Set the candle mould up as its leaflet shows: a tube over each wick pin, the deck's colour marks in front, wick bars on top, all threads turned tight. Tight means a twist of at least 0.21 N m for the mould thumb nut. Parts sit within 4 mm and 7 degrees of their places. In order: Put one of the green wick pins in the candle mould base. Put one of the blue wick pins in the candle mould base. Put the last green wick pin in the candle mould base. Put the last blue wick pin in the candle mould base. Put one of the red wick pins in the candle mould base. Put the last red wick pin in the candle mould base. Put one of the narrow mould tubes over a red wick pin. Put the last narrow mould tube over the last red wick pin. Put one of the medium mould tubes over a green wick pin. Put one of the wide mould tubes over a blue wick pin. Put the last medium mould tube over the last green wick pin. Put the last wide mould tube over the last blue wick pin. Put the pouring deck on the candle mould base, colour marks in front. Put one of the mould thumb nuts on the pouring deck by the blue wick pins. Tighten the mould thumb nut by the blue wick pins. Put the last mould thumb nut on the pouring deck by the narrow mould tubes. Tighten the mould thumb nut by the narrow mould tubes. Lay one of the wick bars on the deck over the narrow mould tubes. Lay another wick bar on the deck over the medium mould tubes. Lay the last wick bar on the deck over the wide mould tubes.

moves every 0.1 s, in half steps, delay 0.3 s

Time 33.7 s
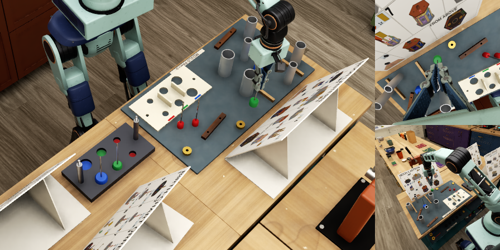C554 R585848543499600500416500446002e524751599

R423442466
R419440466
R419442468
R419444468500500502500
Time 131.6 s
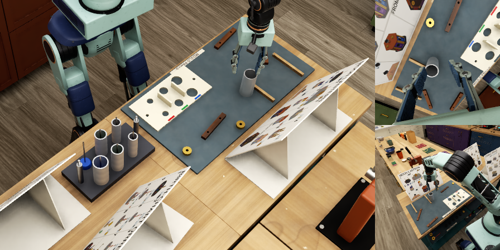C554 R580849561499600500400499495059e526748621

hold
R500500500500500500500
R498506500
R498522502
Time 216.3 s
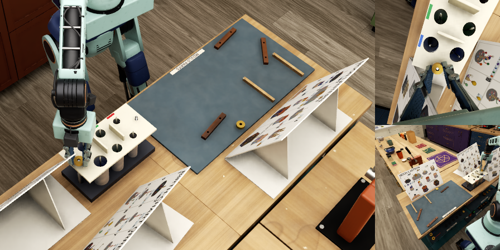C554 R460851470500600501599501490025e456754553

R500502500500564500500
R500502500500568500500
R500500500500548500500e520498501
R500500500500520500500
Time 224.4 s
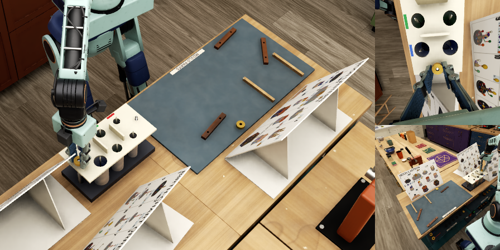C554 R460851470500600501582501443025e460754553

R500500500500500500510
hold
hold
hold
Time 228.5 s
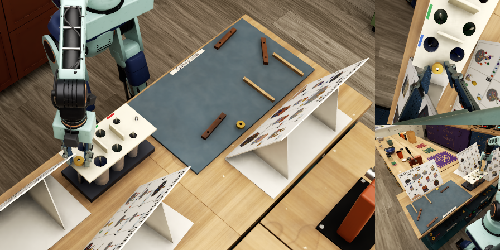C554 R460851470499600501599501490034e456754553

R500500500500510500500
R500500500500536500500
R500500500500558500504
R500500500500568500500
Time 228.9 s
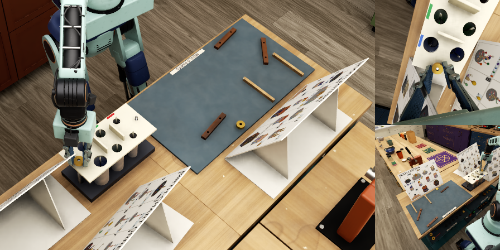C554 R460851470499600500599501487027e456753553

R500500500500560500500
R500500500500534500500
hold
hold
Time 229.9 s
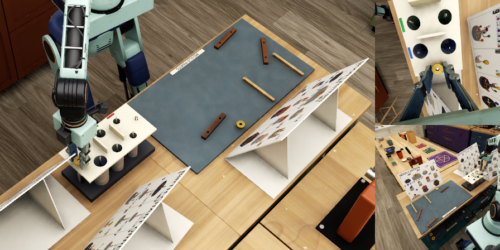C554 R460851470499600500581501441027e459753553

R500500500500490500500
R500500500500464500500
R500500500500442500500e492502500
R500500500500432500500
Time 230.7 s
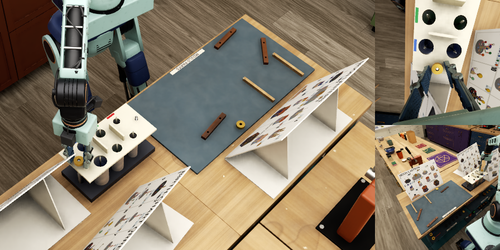C554 R460851470499600500598501481036e457754553

R500500500500500500484
hold
hold
hold
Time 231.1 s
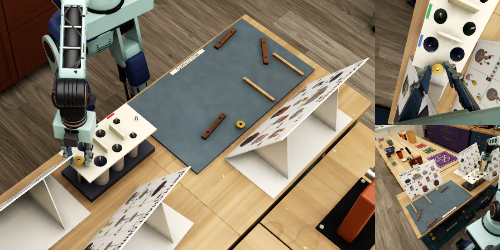C554 R460851470499600500599501489036e456754553

hold
R500500500500520500500
R500500500500550500500
R500500500500566500500
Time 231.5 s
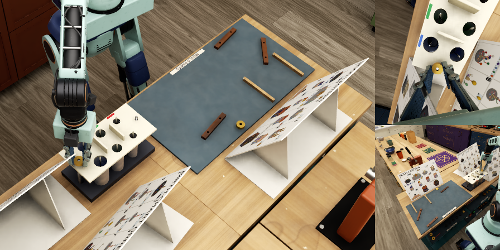C554 R460851470499600500599501490025e456754553

R500500500500568500500
R500500500500548500500
hold
R500500500500504500500
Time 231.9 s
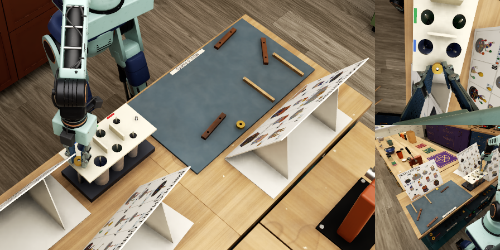C554 R460851470499600500589501454025e459753553

hold
R500500500500500500510
hold
hold
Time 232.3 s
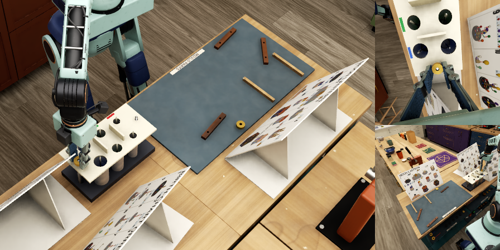C554 R460851470499600500581501441025e460754553

hold
hold
R500500500500480500500
R500500500500450500500
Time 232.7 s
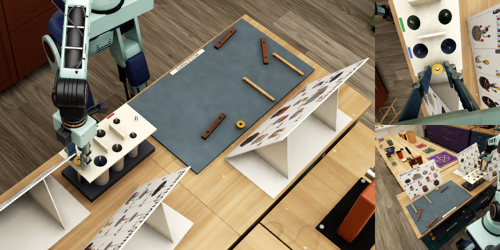C554 R460851470499600500581501441036e460754553

R500500500500434500500
R500500500500432500500
R500500500500454500500
R500500500500480500500
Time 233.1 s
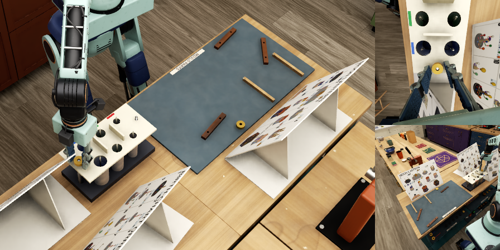C554 R460851470499600500595501469036e457754553

hold
hold
R500500500500500500485
hold
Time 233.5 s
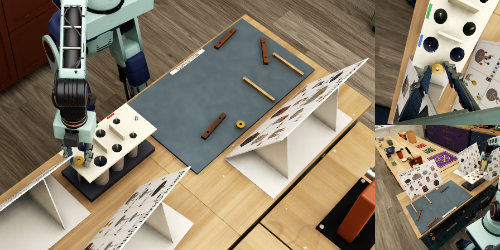C554 R460851470499600500599501490036e456754553

hold
hold
R500500500500510500500
R500500500500536500493
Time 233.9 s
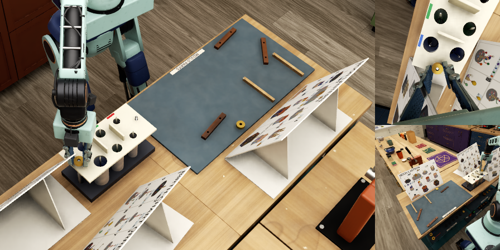C554 R460851470499600500599501490027e456754553

R500500500500558500504
R500500500500568500500
R500500500500560500500
R500500500500534500500
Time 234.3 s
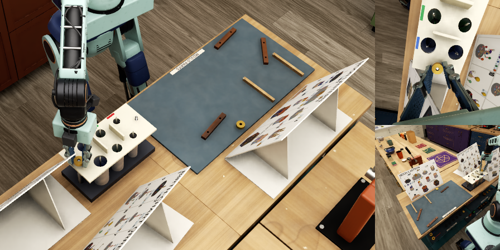C554 R460851470499600500594501466027e457754553

hold
hold
hold
hold
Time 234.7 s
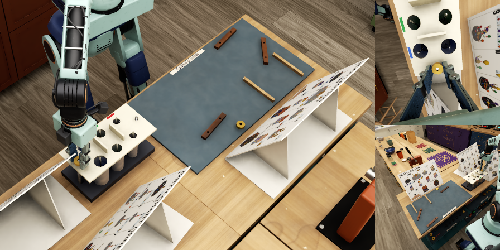C554 R460851470499600500581501441027e459754553

R500500500500500500510
R500500500500500500509
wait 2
R500500500500492500500
R500500500500466500500
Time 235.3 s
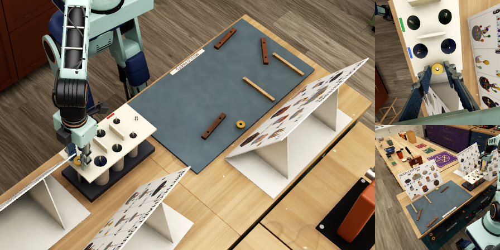C554 R460851470499600500581501441036e459754553

R500500500500442500500e492500500
R500500502500430498500
R500500502500438500500
R498500500500466500500
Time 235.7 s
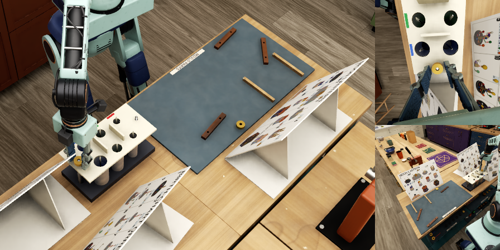C554 R460851470499600500592501461036e458754553

hold
hold
R500500500500500500500
hold
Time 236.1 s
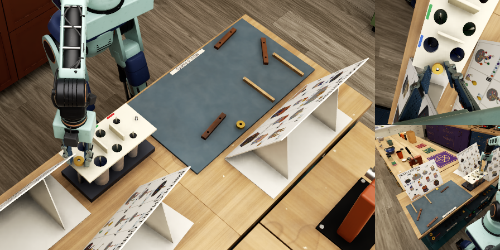C554 R460851470500600501599500490036e456754553

R500500500500500500484
hold
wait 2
R500500500500510500500
R500500500500536500500
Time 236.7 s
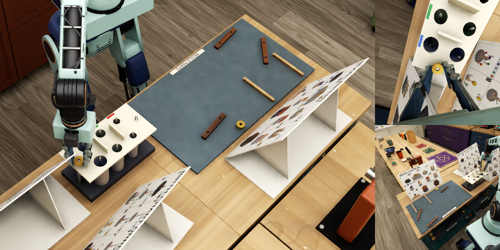C554 R460851470500600501599500490027e456754553

R500500500500558500504
R500500500500566500500
R500500500500558500500
R500500500500534500500
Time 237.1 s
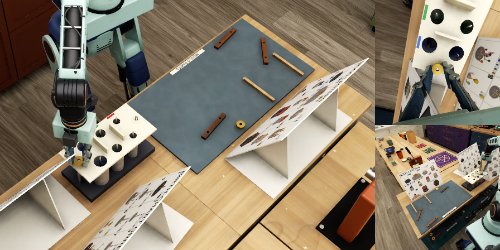C554 R460851470500600501596500472027e458754553

R500500500500512500500
hold
hold
hold
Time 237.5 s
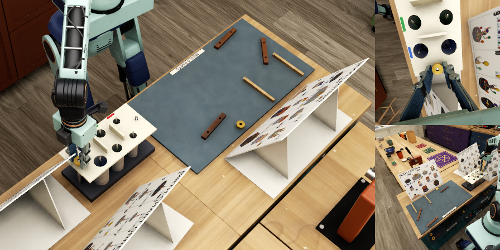C554 R460851470500600500581501441027e459754553

hold
R500500500500500500510
R500500500500500500509
hold
hold
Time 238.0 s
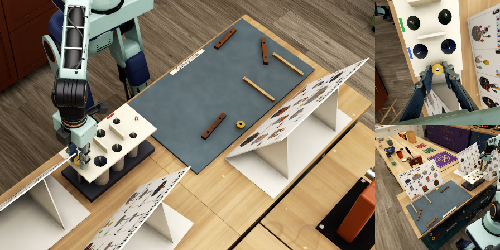C554 R460851470500600500581501441030e459754553

R500500500500490500500
R500500500500464500500
R500500500500442500500
R498498500500432500500
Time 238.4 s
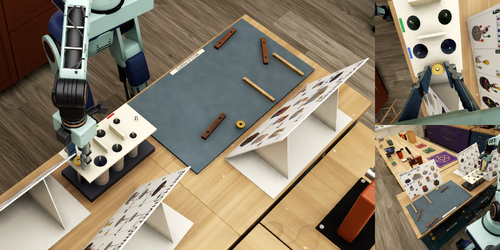C554 R460851470500600500582501443036e459754553

R500498500500440500500
R500500500500466500500
R500500500500490500500
R500500500
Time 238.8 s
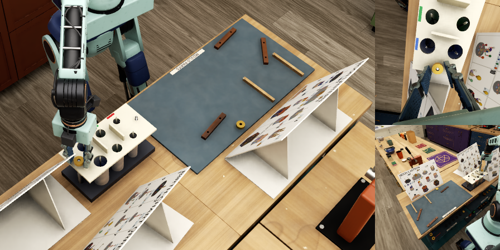C554 R460851470500600501599500485036e456754553

hold
R500500500500500500484
hold
hold
hold
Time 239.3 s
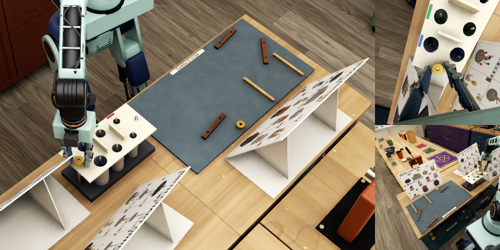C554 R460851470500600501599500490036e456754553

hold
hold
R500500500500510500500
R500500500500536500500
R500500500500558500500
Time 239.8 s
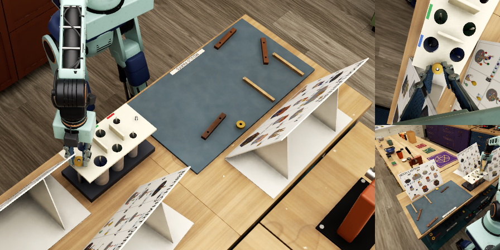C554 R460851470500600501599500490025e456754553

R500500500500568500500
R500500500500560500500
R500500500500536500500
hold
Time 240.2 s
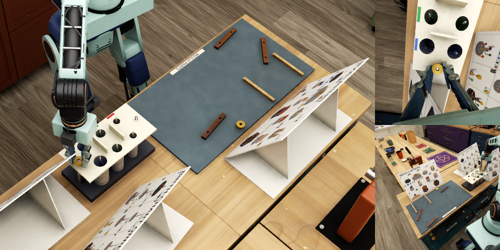C554 R460851470500600501592500460025e458754553

hold
R500500500500498500510
hold
R500500500500500500500
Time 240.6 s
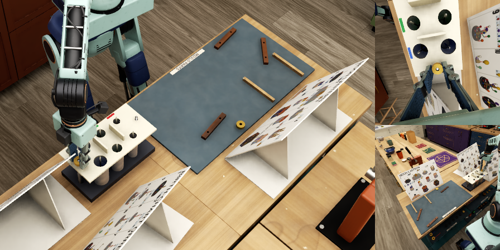C554 R460851470500600500581501441025e459754553

hold
hold
R500500500500480500500e504500500
R500500500500450500500
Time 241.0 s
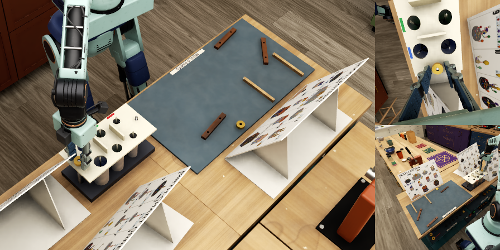C554 R460851470500600500581501441036e459754553

R500500500500434500500
R498500500500432500500
R500500500500452500500
R500500500500482500500
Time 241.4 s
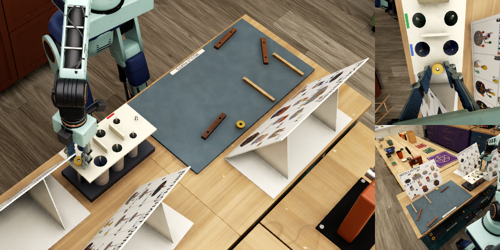C554 R461851470500600501592500462036e458754553

R500500500500496500500
R500500500
R500500500500500500485
hold
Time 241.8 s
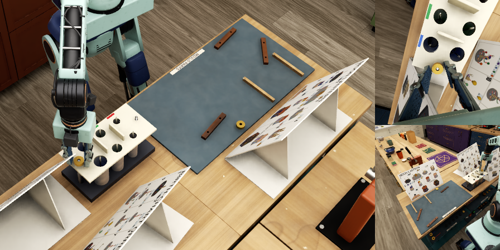C554 R460851470500600501599501490036e456754553

hold
hold
R500500500500502500500
R500500500500522500493
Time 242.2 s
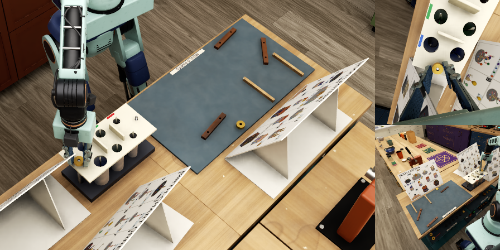C554 R460851470500600501599501490027e456754553

R500500500500548500504
R500500500500564500500
R500500500500568500500
R500500500500548500500
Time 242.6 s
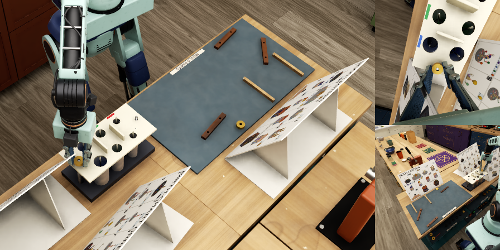C554 R460851470500600501598501479027e457754553

hold
R500500500500504500500
hold
hold
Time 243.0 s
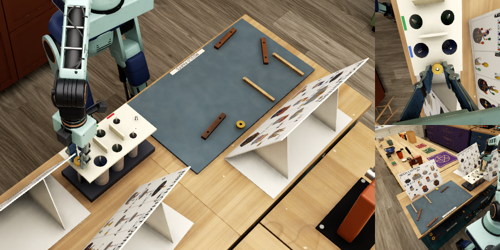C554 R460851470500600501581501442027e460754553

hold
R500500500500500500510
R500500500500500500509
hold
hold
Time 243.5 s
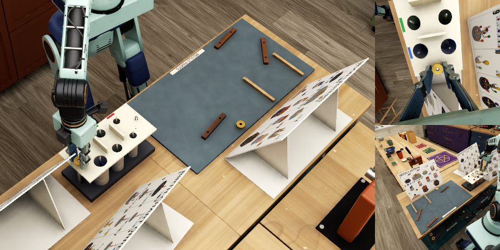C554 R460851470500600501581501441029e460754553

R500500500500492500500
R500500500500466500500
R500500500500442500500
R500500500500432500500
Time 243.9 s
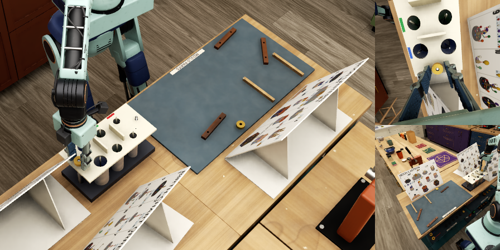C554 R460851470500600501582501443036e459754553

R500500500500440500500
R500500500500466500500
hold
hold
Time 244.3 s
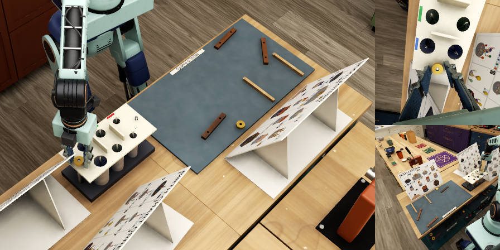C554 R460851470499600501599501485036e456754553

R498500500500502500485
hold
R500498500500500500500
hold
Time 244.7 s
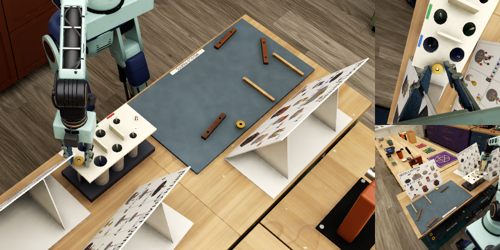C554 R460851470499600501599501490035e456754553

hold
R500498500500520500493
R500500500500550500500
R500500500500566500504
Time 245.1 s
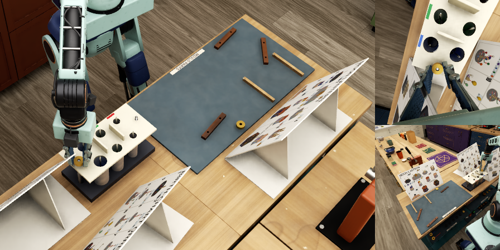C554 R460851470500600501599501490027e456754553

R500500500500568500500
R500498500500548500500
hold
hold
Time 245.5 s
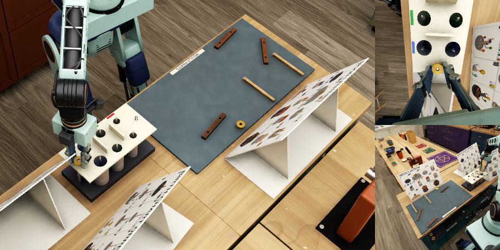C554 R460851470500600501586501448027e459754553

hold
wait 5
R500496500500500500510
R500496500500500500509
hold
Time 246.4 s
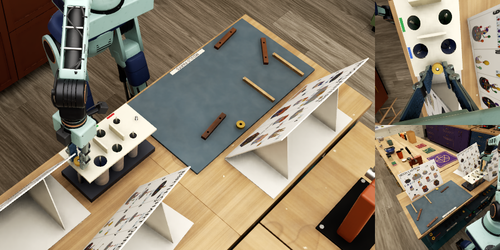C554 R460851470500600501581501441027e459754553

hold
R500502500500492500500
R500502502500466500500
R500502502500442500500
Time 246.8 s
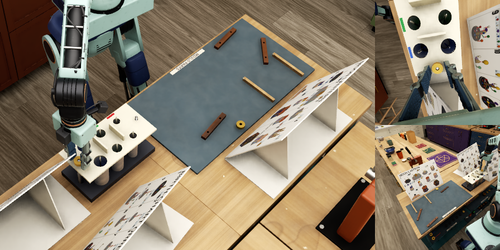C554 R460851470500600501581501441036e459754553

R500500500500432500500
R500500500500438500500
R500500500500466500500
hold
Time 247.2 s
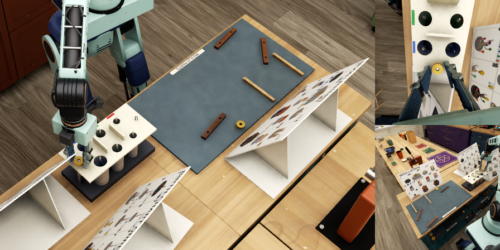C554 R460851470500600501597501475036e456754553

hold
hold
hold
hold
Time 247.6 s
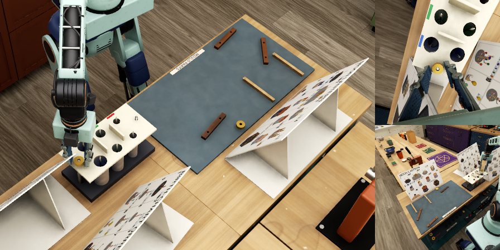C554 R460851470500600501599500490036e455754553

hold
hold
R500502500500500500484
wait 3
R500500500500508500500e510498500
R500500500500534500500
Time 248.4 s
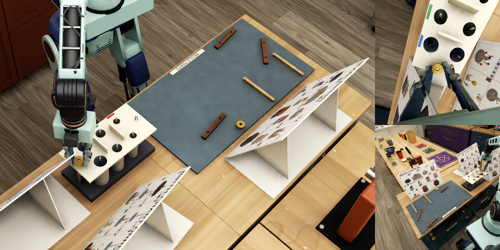C554 R460851470500600501599500490026e455754553

R500500500500558500500
R500500500500568500500
R500500500500560500500
R500500500500536500500
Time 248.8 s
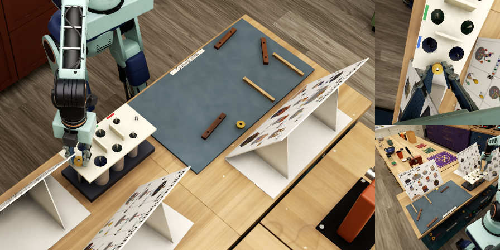C554 R460851470500600501596500473025e458754553

hold
hold
R500500500500498500510
hold
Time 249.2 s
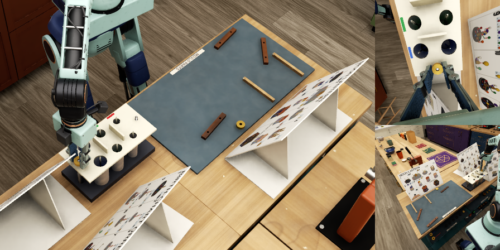C554 R460851470500600501581501441025e460753553

R500500500500500500500
hold
hold
R500500500500480500500
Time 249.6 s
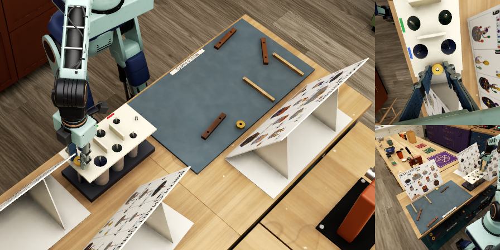C554 R461851470500600501581501441036e460753553

R500500500500450500500
R498500500500434500500
R498500500500432500500
R500498500500452500500
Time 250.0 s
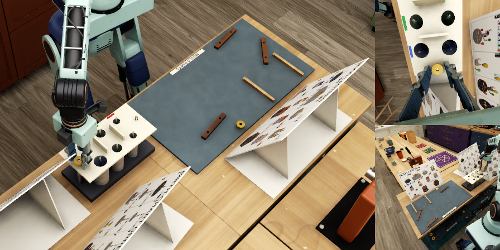C554 R461851470500600501590500456036e459754553

hold
hold
hold
R500500500500500500485
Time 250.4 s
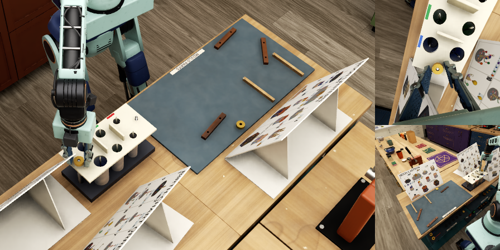C554 R460851470500600501599500490036e456754553

hold
hold
hold
hold
R500500500500500500493
